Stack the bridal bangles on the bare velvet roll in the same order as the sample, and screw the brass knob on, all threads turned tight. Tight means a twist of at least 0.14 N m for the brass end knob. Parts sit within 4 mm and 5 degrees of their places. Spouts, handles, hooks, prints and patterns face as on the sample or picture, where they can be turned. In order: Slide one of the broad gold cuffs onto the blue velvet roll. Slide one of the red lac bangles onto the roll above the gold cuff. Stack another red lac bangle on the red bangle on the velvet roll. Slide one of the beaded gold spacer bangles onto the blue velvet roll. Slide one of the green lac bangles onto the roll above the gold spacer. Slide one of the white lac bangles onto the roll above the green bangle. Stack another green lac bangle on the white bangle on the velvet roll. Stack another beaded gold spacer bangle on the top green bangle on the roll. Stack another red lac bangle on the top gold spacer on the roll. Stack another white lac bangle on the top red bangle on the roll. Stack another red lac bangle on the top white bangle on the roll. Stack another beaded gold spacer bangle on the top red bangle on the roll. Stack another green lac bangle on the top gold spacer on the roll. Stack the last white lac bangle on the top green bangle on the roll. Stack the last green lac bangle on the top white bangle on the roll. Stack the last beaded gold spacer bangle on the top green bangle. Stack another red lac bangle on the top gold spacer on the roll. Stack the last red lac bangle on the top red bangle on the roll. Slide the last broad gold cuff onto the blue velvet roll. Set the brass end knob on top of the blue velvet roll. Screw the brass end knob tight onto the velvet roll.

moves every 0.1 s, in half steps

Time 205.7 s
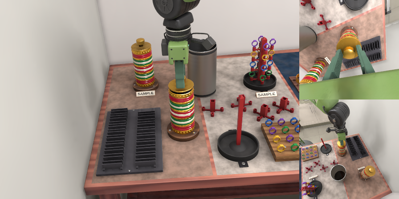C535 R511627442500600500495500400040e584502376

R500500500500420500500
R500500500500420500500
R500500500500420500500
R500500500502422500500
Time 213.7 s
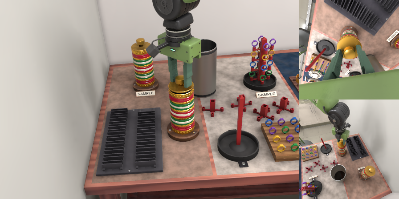C535 R511627442500600500425500566040e584502376

R500500500500422500500
R500500500500422500500
R500500500500420500500
R500500500500420500500
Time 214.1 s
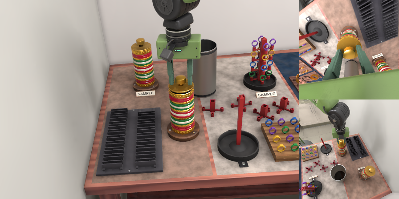C535 R511627442500600500402500519040e584502376

R500500500500422500500
R500500500500422500500
R500500500500422500500
R500500500500422500500
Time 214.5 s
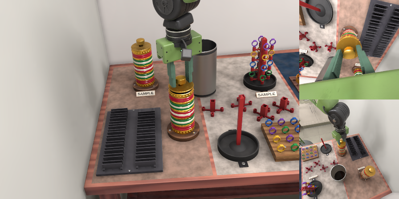C535 R511627442500600500411500454040e584502376

R500500500500420500500
R500500500500420500500
R500500500500422500500
R500500500500422500500
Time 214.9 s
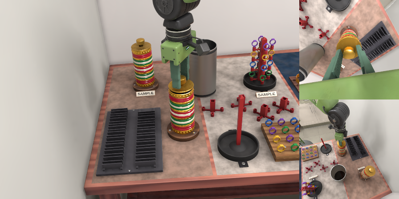C535 R511627442500600500453500412040e584502376

R500500500500420500500
R500500500500420500500
R500500500500422500500
R500500500500422500500
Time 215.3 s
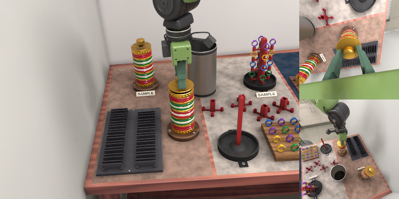C535 R511627442500600500505500400040e584502376

R500500500500420500500
R500500500500420500500
R500500500500422500500
R500500500500422500500
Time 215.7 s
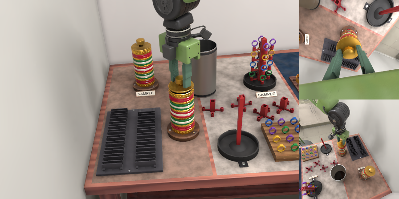C535 R511627442500600499561500420040e584502376

R500500500502422500500
R500500500502444500500
hold
hold
